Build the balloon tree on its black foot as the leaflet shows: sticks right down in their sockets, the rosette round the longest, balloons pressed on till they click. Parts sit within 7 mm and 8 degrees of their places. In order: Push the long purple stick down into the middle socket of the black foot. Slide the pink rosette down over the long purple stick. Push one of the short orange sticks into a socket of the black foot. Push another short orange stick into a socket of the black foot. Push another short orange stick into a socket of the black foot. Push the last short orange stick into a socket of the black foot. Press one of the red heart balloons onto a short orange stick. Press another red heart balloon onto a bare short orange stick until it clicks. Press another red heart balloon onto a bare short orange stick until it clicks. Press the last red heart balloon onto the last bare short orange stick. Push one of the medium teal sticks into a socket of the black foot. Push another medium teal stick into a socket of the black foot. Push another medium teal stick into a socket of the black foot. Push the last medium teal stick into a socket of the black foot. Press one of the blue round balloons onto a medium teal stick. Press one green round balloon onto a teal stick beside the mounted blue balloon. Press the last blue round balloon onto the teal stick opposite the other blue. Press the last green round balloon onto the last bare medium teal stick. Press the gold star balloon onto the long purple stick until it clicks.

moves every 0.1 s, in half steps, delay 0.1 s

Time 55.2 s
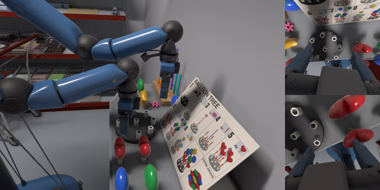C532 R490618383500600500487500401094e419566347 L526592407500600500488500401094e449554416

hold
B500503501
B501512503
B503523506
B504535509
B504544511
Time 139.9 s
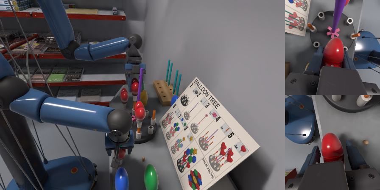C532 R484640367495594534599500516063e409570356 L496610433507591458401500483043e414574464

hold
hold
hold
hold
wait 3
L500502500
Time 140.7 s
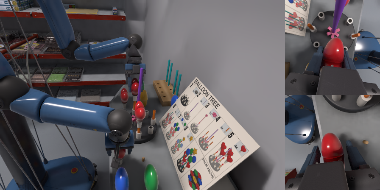C532 R484640367494594534599500516063e409570356 L497610433507591458401500484044e414574464

L501508502
L499512503
L498516501
L500516500
L500516500
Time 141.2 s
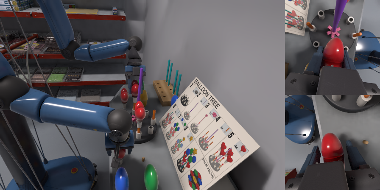C532 R484640367494594534599500516063e409570356 L497614434507591458401500484044e414574464

L500516500
L500516500
L500516500
L501518502
L501524502
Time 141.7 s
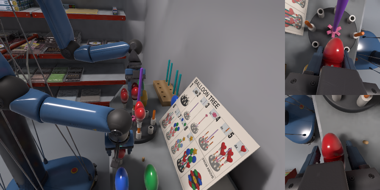C532 R484639367495594534599500516063e409570356 L497617434507591458401500484044e414574464

L500530500
L500538500
L500540500
L500524500
L499506498
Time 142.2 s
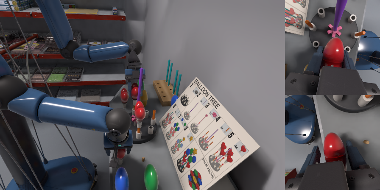C532 R483639367495594534599500516063e409569356 L497617434508591458401501484044e414574464

L501504497
hold
hold
L497502497
hold
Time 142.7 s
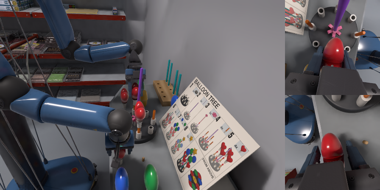C532 R484639367494594534599500516063e409570356 L497617434507591459401500483044e414574464

hold
R502500499500500500475 L502504499499500503519
hold
R500500500
hold
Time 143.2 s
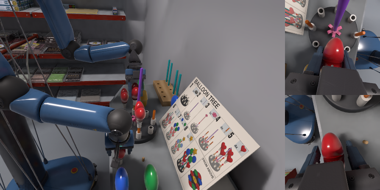C532 R484639367495594534599500516059e409570356 L497617434507591459401500483044e414574464

L499502498
hold
R500498500 L498496501
R500484500 L497484508
R501464502500500500497 L497468517
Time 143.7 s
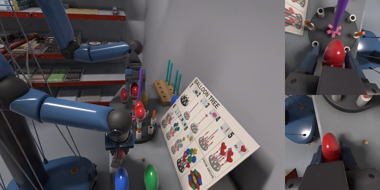C532 R484639367494594534599500516040e409570356 L497617434507591458401500483063e414574464

R499448507 L494464529
R496440520 L489472544
R491438544 L482496563500498500500
R489436569 L476520577
R485440584 L460542571
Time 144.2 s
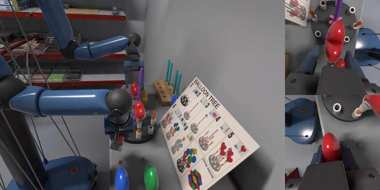C532 R483624374495594533599500516039e407571357 L494612446507591459402500483063e412574466

R483446589 L447556557
R484450591 L444566541
R484452591 L449572528502502499500
R484456591 L468568508
R485462588 L490560492
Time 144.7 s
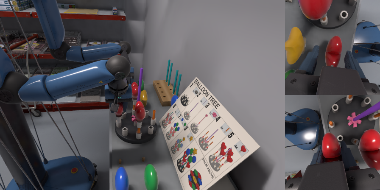C532 R480609399495594533599500516039e406571364 L481629459507591458401500483063e400576467

R487480578 L500550485
R491498561 L504540485500500500500
R494520536 L502522490
R498532514
R497524503
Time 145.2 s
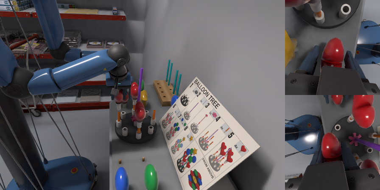C532 R478608415494594533599500516040e407570370 L481639456507591458401500484063e399576467

hold
R499500498
hold
hold
hold
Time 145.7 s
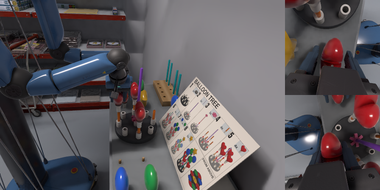C532 R478611415494594533599500516043e407570370 L481639456507591459401500484063e399576467

R501504502
R501508502
R501512502
R500514500
R500516500
